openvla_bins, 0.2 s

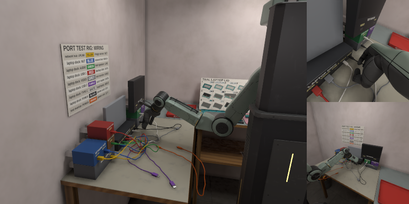R -65 160 1251, -37 91 18, -5 -22 98, 6, tips 22 39 129, 24 74 131, 8 52 89, -13 48 80. Base. Camera 545, 1 -96 -27

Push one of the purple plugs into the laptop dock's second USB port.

140 126 97 131 87 115 11 128 128 128 128 128 128 128 128 128 128 128 128 128 128 128
